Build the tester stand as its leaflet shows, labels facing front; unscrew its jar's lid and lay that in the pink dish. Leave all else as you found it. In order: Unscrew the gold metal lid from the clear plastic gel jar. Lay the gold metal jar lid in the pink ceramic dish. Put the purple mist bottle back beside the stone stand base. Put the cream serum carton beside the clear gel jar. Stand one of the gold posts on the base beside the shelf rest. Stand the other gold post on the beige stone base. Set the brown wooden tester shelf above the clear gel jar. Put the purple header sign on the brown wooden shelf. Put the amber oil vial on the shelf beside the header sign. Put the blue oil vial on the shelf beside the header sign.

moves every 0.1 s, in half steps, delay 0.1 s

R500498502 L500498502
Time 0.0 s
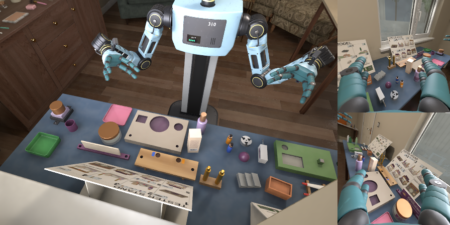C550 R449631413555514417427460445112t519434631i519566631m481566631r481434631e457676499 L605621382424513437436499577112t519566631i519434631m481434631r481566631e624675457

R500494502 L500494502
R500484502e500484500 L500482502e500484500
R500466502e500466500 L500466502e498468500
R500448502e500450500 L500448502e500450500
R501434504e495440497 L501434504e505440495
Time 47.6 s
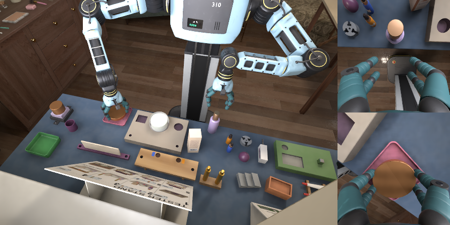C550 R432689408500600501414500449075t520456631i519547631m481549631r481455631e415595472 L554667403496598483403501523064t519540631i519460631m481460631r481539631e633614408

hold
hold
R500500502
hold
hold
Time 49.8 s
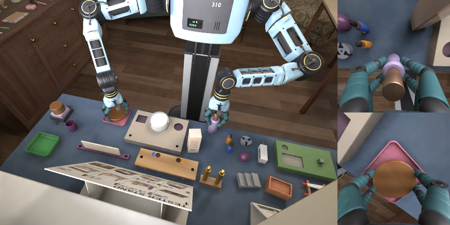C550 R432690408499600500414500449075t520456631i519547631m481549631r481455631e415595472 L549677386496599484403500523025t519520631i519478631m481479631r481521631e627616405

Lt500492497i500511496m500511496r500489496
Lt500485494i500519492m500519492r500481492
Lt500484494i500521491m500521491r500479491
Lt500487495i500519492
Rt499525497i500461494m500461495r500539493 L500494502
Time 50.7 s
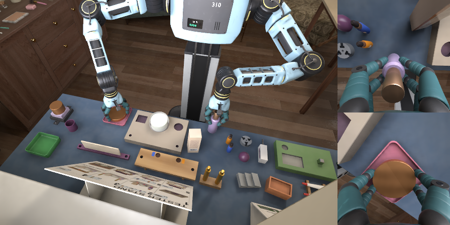C550 R432690408499600500414500449078t520454631i519549631m481550631r481453631e415595472 L549675386496599484403500523020t519518630i519481630m481481631r481518630e627616405

Rt499492500i500506500m500506500r500494500 L464418503500474500500t499486495i500522491m500522491r500479491
R500492502m500506500 L446432504500462500500t499484494i500524489m500525489r500476489
R500480502i500502500m500501500 L434454504500454498500t499482493i500527487m500527487r500473487
R500462500t499500501i500498500m500497500r500499500 L427470504500450500500
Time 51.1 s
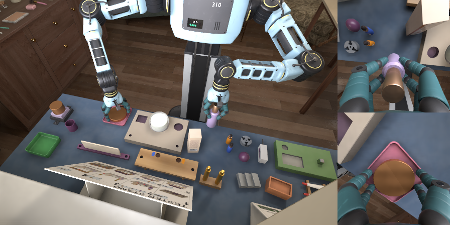C550 R432689408499600500414500449091t519447631i519554631m481555631r481448631e415595472 L545663386497599483401499513020t519517630i519481630m481482631r481518630e623613401

R502446491e497482505 L428482506500448500500
R506436477t500502500r500501500e499480492 L428488506500448500500e409500483
R515436452495504497500t500501500e502482477 L430492505500448500500e412488484
R525434430489510494500 L429494503500448500500e413476484
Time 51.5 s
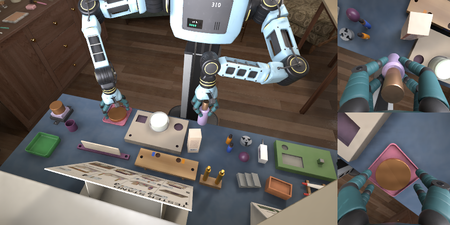C550 R432683407499600500414500449090t518447631i519553631m481553631r481447631e415593473 L534659386503599484401500485019t519517630i519481630m481482631r481517630e608615397

R532420423484516491500 L429498503500448502500e414472488
R537402426480518490500 L429500503500448502500
R539386436475520488500 L431502503500450502500
R542378441473520489500 L436504504500452502500
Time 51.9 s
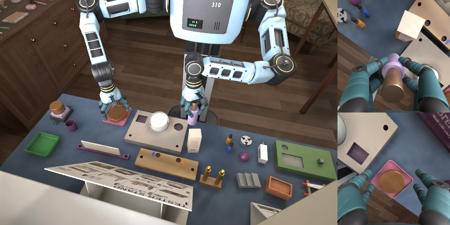C550 R437671396503600493411500455089t519447631i519553631m481553631r481447631e415590469 L522659385507599486409501458019t519517630i519481630m481482631r481517630e595612395

R542376443474520491500 L446506504500460502500
R542376443474520491500 L456508504498466502500
R540376444474520493500 L464516503498474502500
R539380446476520492500 L472524501498478500500
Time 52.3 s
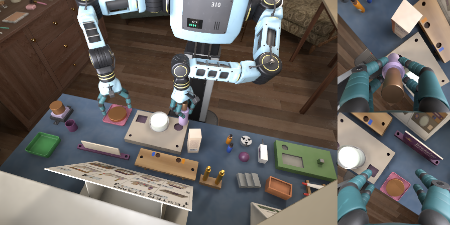C550 R443652386507598479406500465089t519447631i519553631m481553631r481447631e415587470 L513660385510599489422501438019t519517630i519481630m481482631r481517630e584612396

R535400457478518494500 L482536501500486500500
R527422469483512495500e505478485 L490540502
R519452480489508496500 L498532502
hold
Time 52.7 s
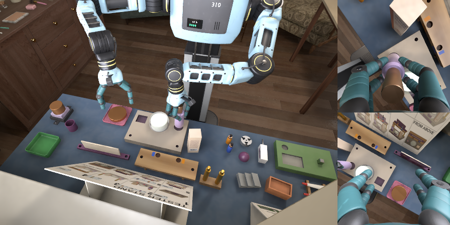C550 R449635378509594466403500475089t519447631i519553631m481553631r481447631e416583468 L508666385511599490428501430019t519517630i519481630m481482631r481517630e579614399

hold
L502500502
hold
hold
L502500502500498502500
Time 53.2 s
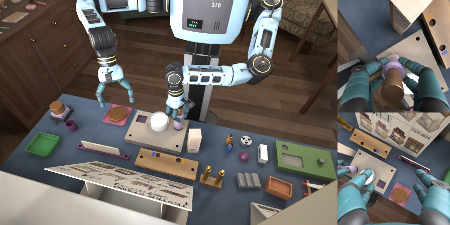C550 R449633377509593465403501476089t519447631i519553631m481553631r481447631e416582468 L508668385511599490428501430019t519517630i519481630m481482631r481517630e579614399

L502502502
L502504502501498504500
L502506502
L502506502
L502506502
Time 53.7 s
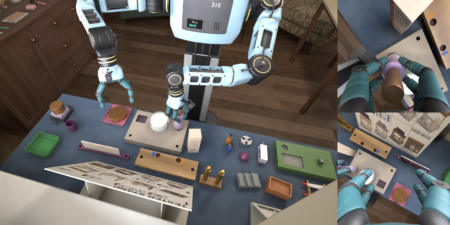C550 R449633377509593465403501476089t519447631i519553631m481553631r481447631e416582468 L508669385510599490429500430019t519517630i519481630m481482631r481517630e579615399

L502508502
L502510502
L502512502
L502512502
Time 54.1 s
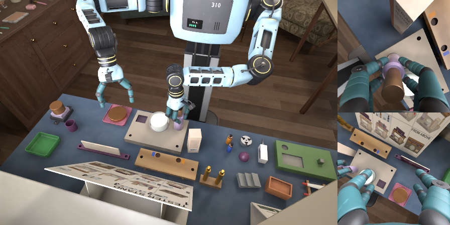C550 R449633377509593465403501476089t519447631i519553631m481553631r481447631e416582468 L508670385510599490429500430019t519517630i519481630m481482631r481517630e580615399

L500512502t499484494i501527487m501528486r501474487
L500512502
L502510502
hold
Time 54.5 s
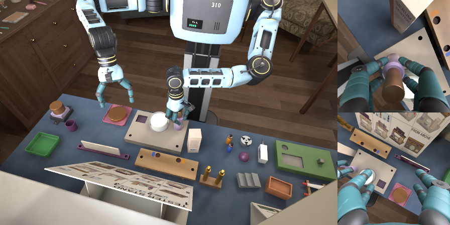C550 R449633377509593465403501476089t519447631i519553631m481553631r481447631e416582468 L508673385510599490429500430019t519517630i519481630m481482630r481517630e579616400

L502502502
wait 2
R502498502 Lt500492497i501514495m501515495r501486495
Lt500501500i500501500m500501500r500501500
L502500502t500502500i500498500m500498500r500502500
L501498504t500504500i500496500m500496500r500504500
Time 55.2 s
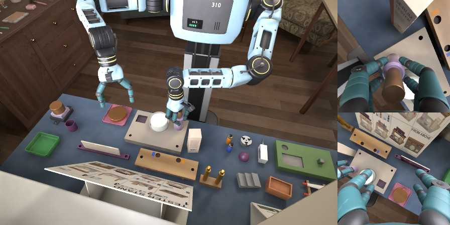C550 R449633377509593465403501476089t519447631i519553631m481553631r481447631e416582468 L508673385510599490429500430022t519519630i519480631m481481631r481519631e579616400

L490490514t500510500i500490500m500490500r500511500
L479480528t499525500i500475499m500475499r500526499
L463466544500502500500t499525501i500469499m500475500r500525500
L455454553498506498500t499516501i500480500m500483500r500517500
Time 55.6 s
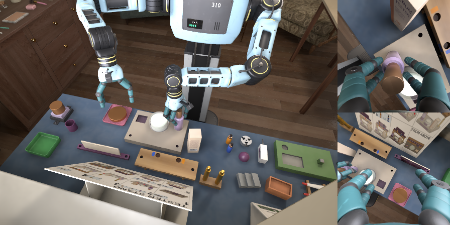C550 R449633377509593465403501476089t519447631i519553631m481553631r481447631e416582468 L505671388510599490429500430064t519540631i519460631m481461631r481539631e577616400

L464448546497516496500i500494500m500493500
L477446531495526497500t500501500r500502500
L496446513493534495500
L509446502491540496500i500502500e501462484
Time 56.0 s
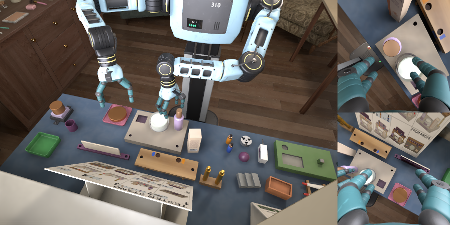C550 R449633377509593465403501476089t519447631i519553631m481553631r481447631e416582468 L500663394510599487421500438077t518546631i519453631m481455631r481545631e572612400

L517446493489544494500e512448475
L522446488489546494500
L527446483489548494500
L529448480489550494500
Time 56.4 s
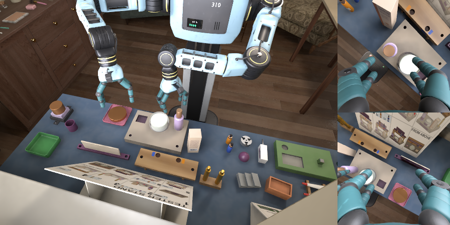C550 R449633377509593465403501476089t519447631i519553631m481553631r481447631e416582468 L502655392509597479410499456076t518546631i519454631m481455631r481545631e573606397

L532450478487550494500
L534452475487550496500
L534454475487550498500
L534456475488550500500
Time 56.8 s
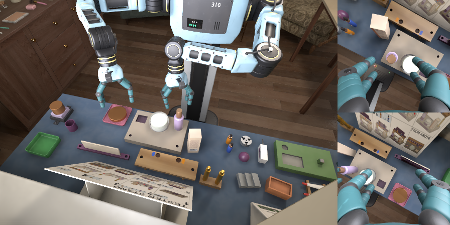C550 R449633377509593465403501476089t519447631i519553631m481553631r481447631e416582468 L508647388504595470401499485076t518546631i519454631m481455631r481545631e581599393

L534462475488550500500
L536466473486548501500
L536474473486548503500
L536478473486548503500
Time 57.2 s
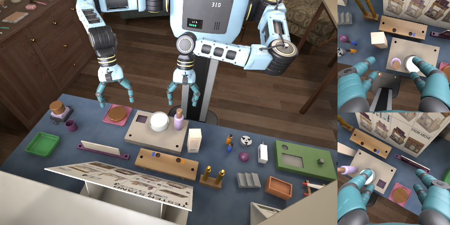C550 R449633377509593465403501476089t519447631i519553631m481553631r481447631e416582468 L512641384494593463401499512076t518546631i519454631m481455631r481545631e591595391

L536484475486550503500
L536488475487550505500
L536492475489550504500e582510505
L536498473489550506500
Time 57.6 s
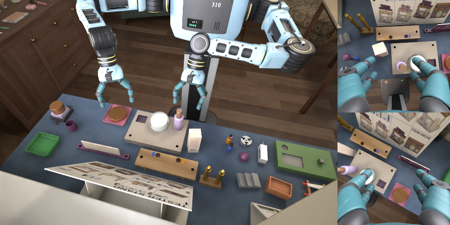C550 R449633377509593465403501476089t519447631i519553631m481553631r481447631e416582468 L517639380483590460407499536076t518546631i519454631m481455631r481545631e600594390

L536504473489550506500
L538510473487550508500
L538514473487550508500
L538518473489550508500
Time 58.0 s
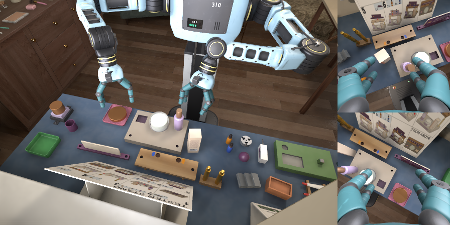C550 R449633377509593465403501476089t519447631i519553631m481553631r481447631e416582468 L522640376470587461420499560076t518546631i519454631m481455631r481545631e613595393

L536524473489550508500
L535528471490548510500
L535532471490548512500
L535536471492550512500
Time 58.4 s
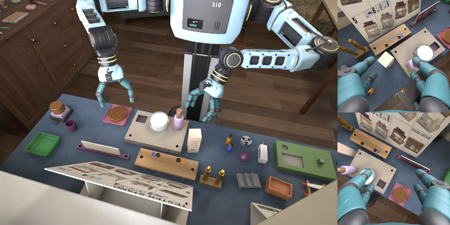C550 R449633377509593465403501476089t519447631i519553631m481553631r481447631e416582468 L527644372456583466439500579076t518546631i519454631m481455631r481545631e626597397

L537538471494550511500
L536540473494550513500
L535538471494550513500
L535538471495550515500
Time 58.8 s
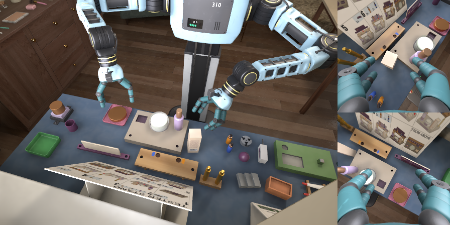C550 R450633377509593465403501476089t519447631i519553631m481553631r481447631e416582468 L533651367442579479465499594076t518546631i519454631m481455631r481545631e637598404

L535538469497550515500
L533536469497546515500
L526530475498540513500
L521524482498532509500
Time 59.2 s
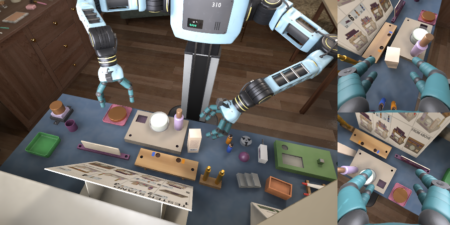C550 R450633377509593465403501476089t519447631i519553631m481553631r481447631e416582468 L537656363433574492487499599076t518546631i519454631m481455631r481545631e638600406

hold
hold
hold
hold
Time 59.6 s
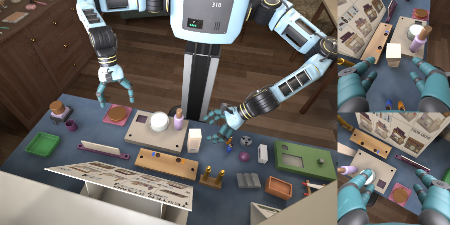C550 R450633377509593465403501476089t519447631i519553631m481553631r481447631e416582468 L539658361431572499498500600076t518546631i519454631m481455631r481545631e638603406

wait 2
L486512501500500502500t500496500i500506500m500505500r500495500
L468524502
L452536503t500496500i500506500m500505500r500495500
L444540505t500495500i500506500m500505500r500495500
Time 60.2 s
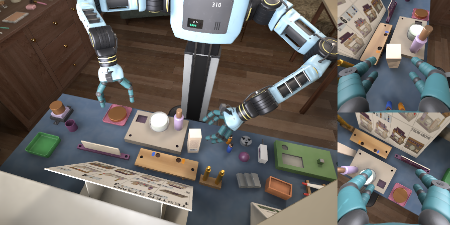C550 R450633377509593465403500476089t519447631i519553631m481553631r481447631e416582468 L537660361430572499499500600069t518543631i519458631m481457631r481543631e636604406

L448540504i500506500m500505500r500495500
L454536505t500495500i500505500m500505500r500495500
L464528505t500495500i500505500m500505500r500495500
L472520503t500495500i500505500m500505500r500495500
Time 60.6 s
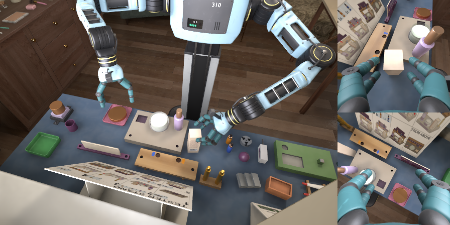C550 R449633377509593465403500476089t519447631i519553631m481553631r481447631e416582468 L529666361430572500499499600058t518538631i519464631m481463631r481537631e630607402

L484512501t500495500i500505500m500505500r500495500
Lt500495500i500505500m500505500r500495500
Lt500495500i500505500m500505500r500495500
Lt500495500i500505500m500505500r500495500
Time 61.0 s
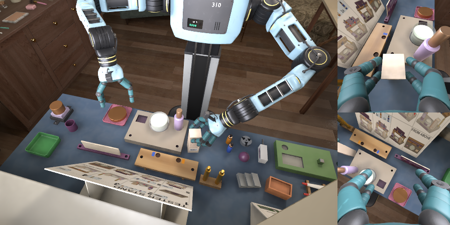C550 R450633377509593465403501476089t519447631i519553631m481553631r481447631e416582468 L525669361430572499499500600047t518532631i519469631m481468631r481532631e626609401

Lt500495500i500505500m500505500r500495500
Lt500494500i500505500m500505500r500495500
Lt500499500i500501500m500501500r500499500
Lt500492498i500512497m500512497r500489497
Lt500485495i500523493m500523493r500478493
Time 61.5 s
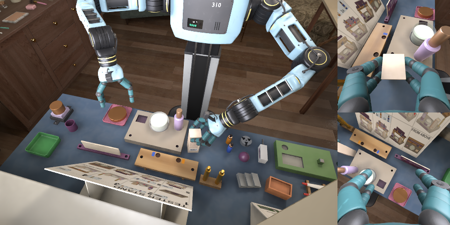C550 R450633377509593465403501476089t519447631i519553631m481553631r481447631e416582468 L525669361430572499499500600037t518526631i519473631m481473631r481527631e626609401

Lt500480492i500531488m500531488r500470488
Lt500481493
Lr500472489
hold
Lr500473490
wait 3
L501480504e501486496
L501462504
